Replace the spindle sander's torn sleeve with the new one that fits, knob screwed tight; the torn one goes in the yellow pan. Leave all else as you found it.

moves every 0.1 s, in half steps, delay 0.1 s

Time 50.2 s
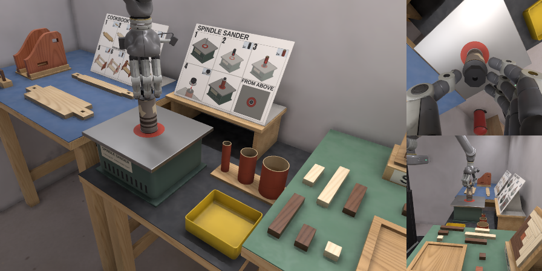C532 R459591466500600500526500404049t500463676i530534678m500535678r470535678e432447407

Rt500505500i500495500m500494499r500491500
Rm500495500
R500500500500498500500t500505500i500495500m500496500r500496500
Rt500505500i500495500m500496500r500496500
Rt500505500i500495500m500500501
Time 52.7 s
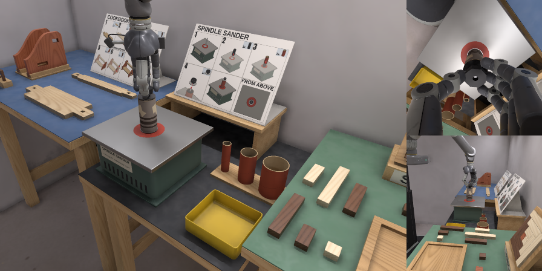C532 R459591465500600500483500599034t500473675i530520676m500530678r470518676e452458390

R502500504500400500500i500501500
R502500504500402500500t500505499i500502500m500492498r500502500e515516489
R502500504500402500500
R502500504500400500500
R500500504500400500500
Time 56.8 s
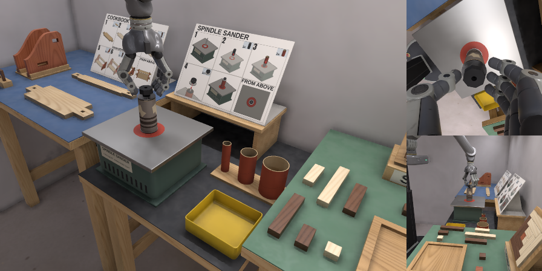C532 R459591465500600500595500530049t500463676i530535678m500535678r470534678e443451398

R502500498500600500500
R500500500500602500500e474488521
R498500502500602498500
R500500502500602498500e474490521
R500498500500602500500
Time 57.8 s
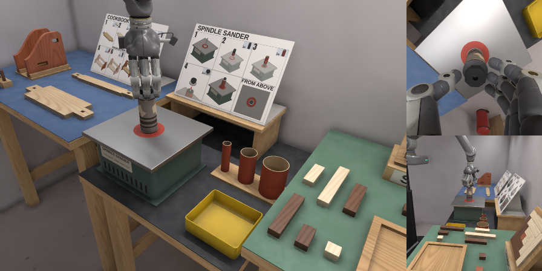C532 R458591466500600500522500403049t500463676i530535678m500535678r470534678e430446409

hold
Rt500505500i500495500m500493500r500496500
R500500500500498500500m500490500
Rt500505500m500495500r500496500
R500500500500498500500t500505500i500495500m500501500r500496500
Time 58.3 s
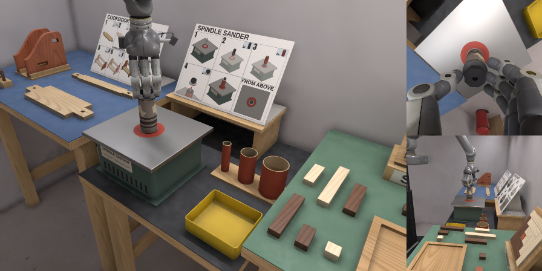C532 R459591465500600500523500403040t500466676i530531678m500530678r470531678e430446409

Rt500505500i500495500r500496500
R500500504500498500500t500505500m500501500r500496500
R500500502500492500500t500502499i500500499m500498499r500500501
R500500500500480500500t500510497i500497499m500492499r500497499
R500500500500446500500t500517493i500493497m500488497r500492497
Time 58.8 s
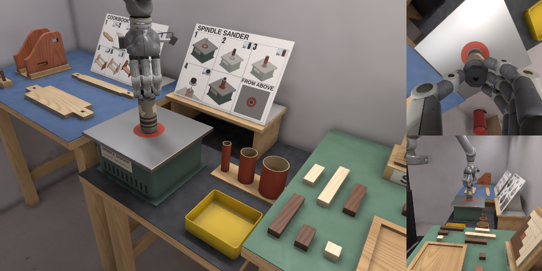C532 R458591466500600500529500404037t500472676i530526677m500532678r470527678e430446409

R500500500500410500500t500519493i500491498m500487497r500491497e528508477
R500498498500394500500i500492498m500485496r500492498
R502498496500390500500t500515495i500496500r500496500
R502498496500390500500t500513496i500499500m500485497r500499500e535510471
R504498496500392500500t500511497i500501501m500487498r500502501
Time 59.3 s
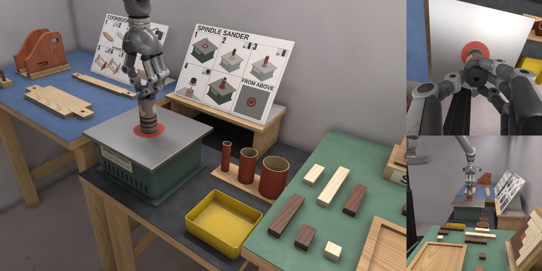C532 R458591466500600499592500462033t500475675i530517675m500532678r470518675e436448404

R504498498502392502500t500508498i500503501m500489498r500503501
R504498498502390502500t500507498i500504501m500490498r500504501
R504500500500392500500t500505498i500504501m500491498r500504501
R504500500500396500500t500503499i500504501m500493498r500504501e527518477
R504500500500396500500
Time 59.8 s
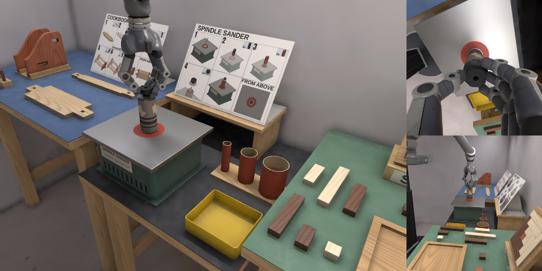C532 R458591465500600500580500559034t500473676i530521676m500531679r470522677e443451397

R504500500500396502500t500506498m500493498e529522475
R502500500500398500500t500510497i500499500m500492498r500499500e531524475
R502500500500400500500t500511497i500498500r500498500
R502500502500400500500m500491498
R502500504500400500500
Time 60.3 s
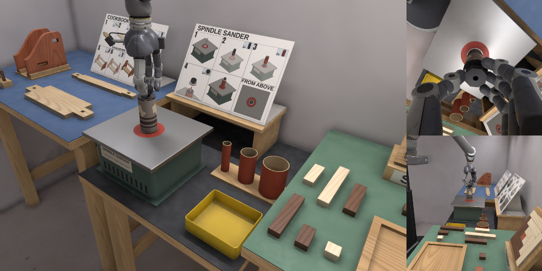C532 R459591465500600500496500600034t500473675i530521677m500530678r470523677e451457391

R502500504500400500500t500509498m500491498e518518486
R502500504500400500500t500508498m500492498
R502500504500400500500t500507498i500501500r500501500
R500500504500402500500t500506498i500502500m500493498r500502500
R500500504500402500500t500504499m500493499e511514491
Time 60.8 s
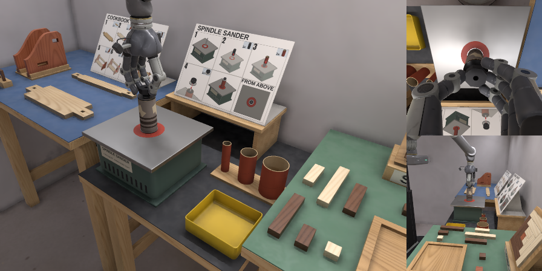C532 R459591465500600500416500555034t500473676i530521677m500531678r470522677e454460387

R500500504500400500500
R500500504500400500500t500506498m500492498
R498500504500402500500t500507498i500499500r500499500e511514493
R498500504500402500500m500491498
R498500502500402500500
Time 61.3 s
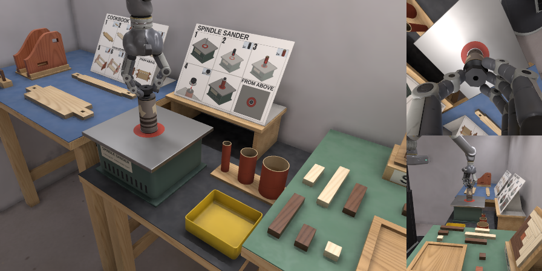C532 R459591466500600500407500464034t500473676i530522677m500531679r470523677e457464385

R498500502500404500500t500507498e509516493
R498500502500420500500t500506498e513520489
R498500500500456500500
Ri500501500m500492498r500501500
Rt500505499
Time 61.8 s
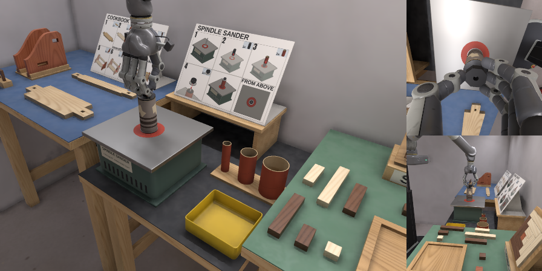C532 R459590466500600500448500414034t500473676i530521677m500531679r470523677e459467383

hold
Rt500503499m500495499
Rt500501500i500499500m500499500r500499500
R498500500500504500500t500499500i500501500m500501500r500501500
R498500498500510500500t500498500i500502500m500503500r500502500
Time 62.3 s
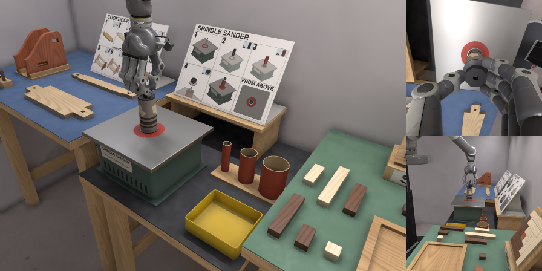C532 R459590466500600500447500415036t500472676i530522677m500532679r470523677e459467383

R498500498500526500500t500496500i500504500m500504500r500504500
R500500498500560500500t500493499i500508500m500506499r500508500e485480513
R500500498500586500500t500492500i500509501m500503500r500508501
R500500500500596500500i500508501m500500499r500507501
R500500500500598500500t500497500i500505501m500498500
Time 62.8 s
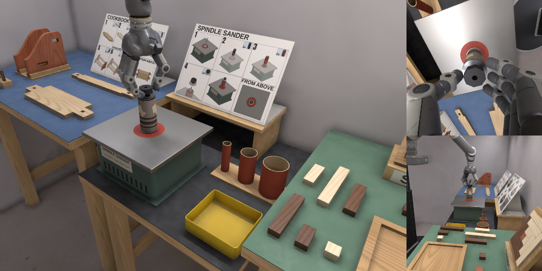C532 R459591465500600500412500452048t500465676i530530677m500537678r470531678e457464385

R502498500500598500500
R500500500500598500500
R500500500500598500500i500501500r500501500e493492507
R500500498500598500500
R500500498500598500500
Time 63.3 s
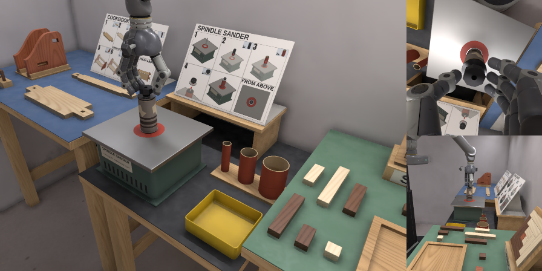C532 R459591466500600500409500542048t500463676i530534678m500535678r470534678e454460388

R500498500500596500500
R498498500500596500500e489488509
R500500500500598500500
R500500498500600500500
R500498500500600500500
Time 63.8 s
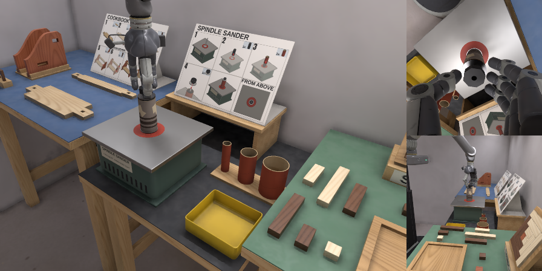C532 R459591465500600500481500598048t500463676i530534678m500535678r470534678e450457391

R498500500500600500500e485488513
R500500500500602500500
R500500498500602500500
R500500500500602500500
R498500500500602500500e478486516
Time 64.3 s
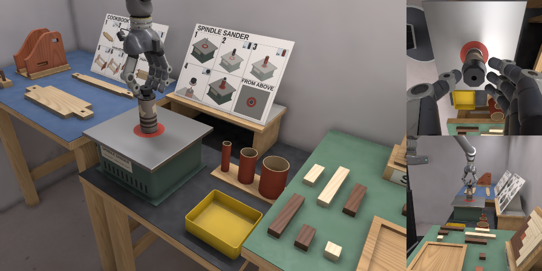C532 R459591465500600500570501571048t500463676i530534678m500535678r470534678e445452396

R500498502500602498500
R500500500500602500500
R500500500500602500500e478488518
R500498500500602500500
R500500500500602498500
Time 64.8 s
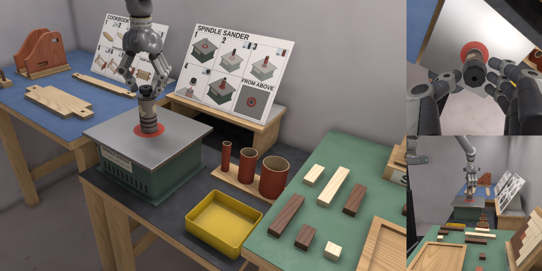C532 R459591465500600500598500481048t500463676i530534678m500535678r470534678e439449402

R500500500500602498500
R500498502500602500500e474492519
R500498500500602500500
R500500498500600500500
R500500500500570500500
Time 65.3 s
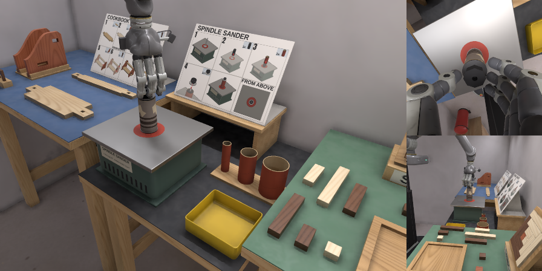C532 R459590465500600500538500408048t500463676i530534678m500535678r470534678e431446408

R500500502500528498500
hold
hold
Rt500501500i500498500m500498500r500498500
Rt500505500i500495500m500495500r500495500
R500500500500498502500m500495500
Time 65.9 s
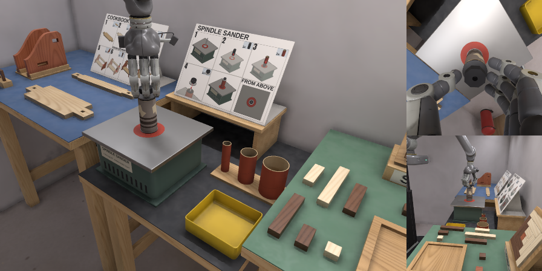C532 R459591466500600500517500401048t500463676i530534678m500535678r470534678e427445410

Rt500505500i500495500m500495500r500495500
R500500500500498500500t500505500i500495500m500495500r500495500
R500500502500496498500t500505500i500495500m500499500r500495500
R500500504500492500500t500501500i500501500m500499500r500500499
R500500502500482500500t500505498i500498499m500495498r500498499
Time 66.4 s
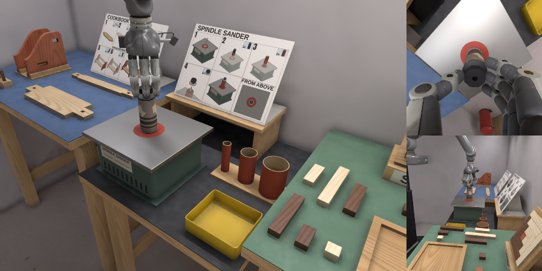C532 R459591466500600500519500402037t500470676i530527678m500530679r470527678e428446410

R500500500500446500500t500513495i500495498m500490497r500495498e520504484
R498500500500410500500t500519493i500491497m500487496r500491497
R500498500500394500500i500492498m500486497r500492498
R500498498500390500500t500518494i500493499m500484496r500493499
R502498496500390500500t500516495m500483496e537510470
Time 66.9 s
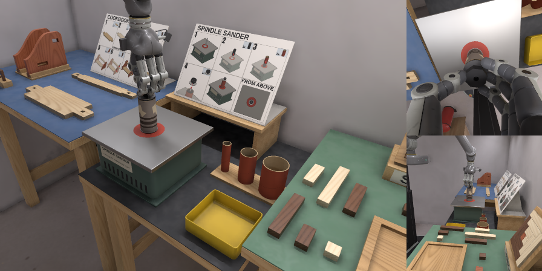C532 R458591466500600500572500430033t500474674i530520675m500531678r470519675e432447407

R502498496502392502500t500513496i500498500m500485497r500499500
R504498498502392502500t500510497i500501501m500486497r500502501
R504498498500392500500t500507498i500504501m500488498r500504501
R504500500500394500500t500505499i500505502m500490498r500505502
R504500500500394502500t500503499i500505501m500492498r500505501e531518475
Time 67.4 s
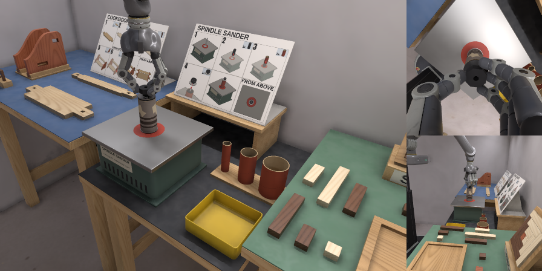C532 R458590465501600500596500527034t500474675i530517676m500531679r470518676e440450400

R504500500500394502500t500502499i500504501r500504501
R502500500500396500500i500503501r500503501
R502500500500398500500t500505499r500501501e527520477
R502500500500400500500t500509498i500499500m500492499r500499500e533526473
R502500500500402502500t500511497i500497499m500491498r500497499
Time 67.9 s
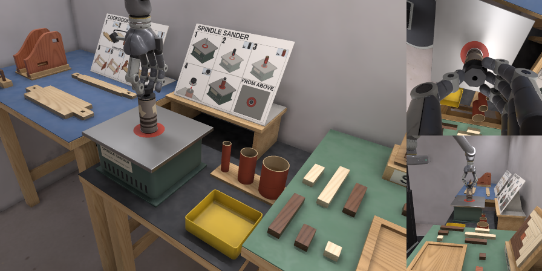C532 R458590465500600500530500595035t500471676i530523678m500529679r470523677e447454393

R502500500500402500500
R502500502500400500500t500508498i500499500
R502500502500402500500t500507498m500491498r500500501e515518487
R502500502500402500500t500505498i500502500m500492498r500501500
R502500502500400500500t500505499i500502500m500493498r500502501
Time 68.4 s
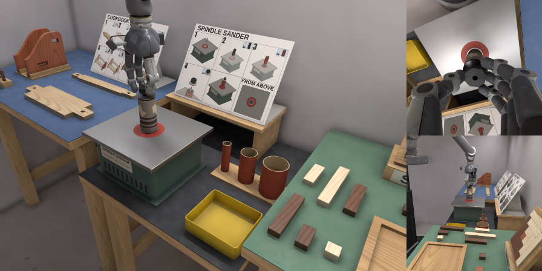C532 R459590465500600500440500580034t500472676i530521677m500530679r470521677e453459389

R502500504500400500500t500504499
R500500504500400500500e513516491
R500500502500402500500t500505499m500492498
R500500504500402500500
R500500504500400500500
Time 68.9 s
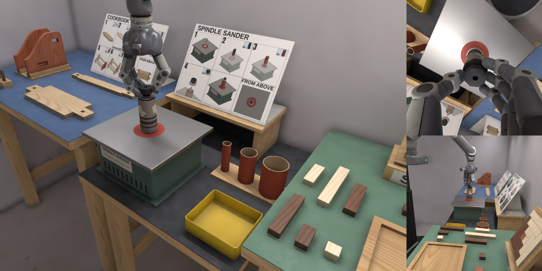C532 R459590465500600500400500498035t500472676i530522677m500530679r470522678e456462386

R498500502500400500500e511514493
R498500502500402500500
R498500502500420500500t500504499m500492498e513520489
R498500502500460500500t500503499
R500500500500490500500
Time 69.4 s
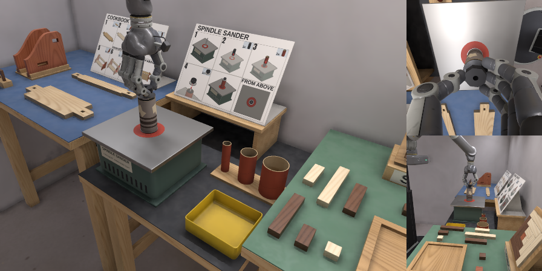C532 R459590466500600500439500421035t500472676i530523677m500531679r470522678e458466384

Rm500493498
hold
Rt500502499m500496499
Rt500501500m500499500
R498500500500504500500t500499500i500502500m500501500r500502500
R498500498500510500500t500497500i500503500m500503500r500503500
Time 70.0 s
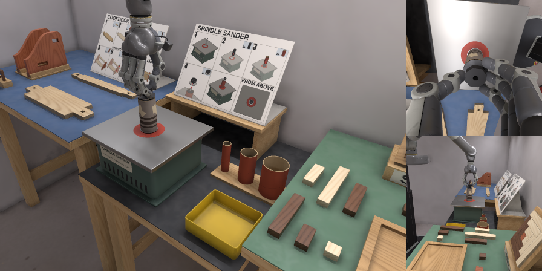C532 R459590466500600500443500418036t500472676i530523677m500531679r470522678e459466383

R498502498500530500500t500496500i500505500m500504500r500505500e489484509
R498500498500564500500t500492500i500509500m500506500r500510500
R500500500500588500500t500492500i500508501m500503500
R502500498500596500500t500495500i500507501m500500499r500507500
R502500500500598500500t500498500
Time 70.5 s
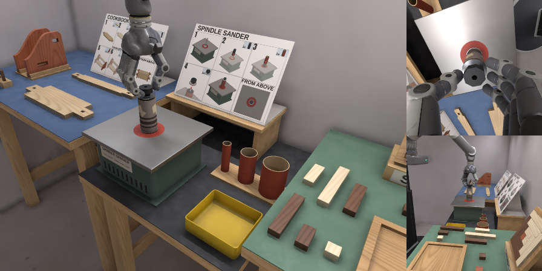C532 R459590465500600500413500451048t500465676i530531677m500537679r470531678e456463386

R500500500500598500500
R500498500500598500500
R500498498500598500500
R498500500500598500500
R500500498500598500500e489490509
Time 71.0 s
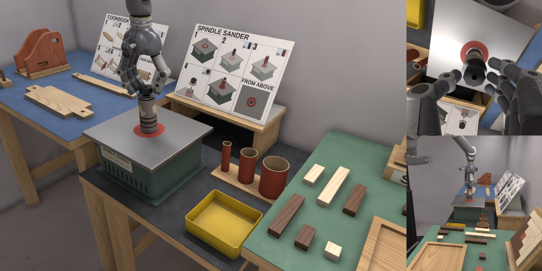C532 R459590465500600500409500541048t500463676i530534678m500535678r470534678e453459389

R500500500500598500500
R500500498500598500500
R500498500500602500500
R498498502500602500500e485486513
R498500500500602500500
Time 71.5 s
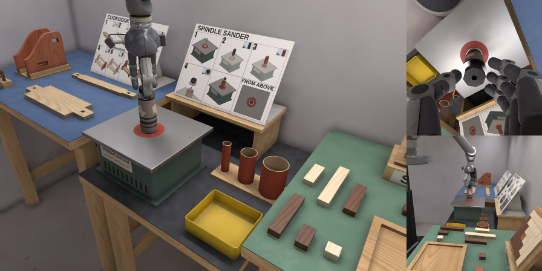C532 R459590465500600500481500598048t500463676i530534678m500535678r470534678e448455393

R500500498500602500500
R500500500500602500500
R498500502500602500500e480486516
R500498500500602500500
R500500498500602500500
